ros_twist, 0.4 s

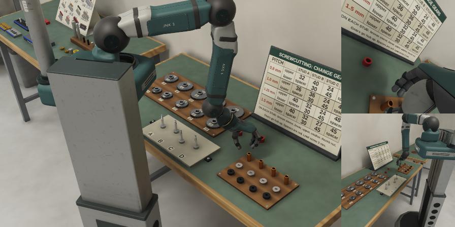R 267 -370 71, 3 -3 -100, 45 -89 4, 32, tips 15 22 124, 24 70 126, 6 70 125. Base. Camera -1077 -696 1173, 75 35 -56, 36 -93 -9

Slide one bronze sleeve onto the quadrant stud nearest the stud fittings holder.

twist: {linear: {x: -0.008, y: -0.025, z: -0.009}, angular: {x: 0.02, y: 0.02, z: -0.02}}
gripper: {position: 0.032}
thumb: {thumb_x: 0.000, thumb_y: -0.014, thumb_z: 0.000}
index: {index_x: 0.002, index_y: 0.013, index_z: 0.002}
middle: {middle_x: 0.000, middle_y: 0.010, middle_z: 0.003}
cmd_vel: {linear: {x: 0.000, y: 0.000}, angular: {z: 0.000}}
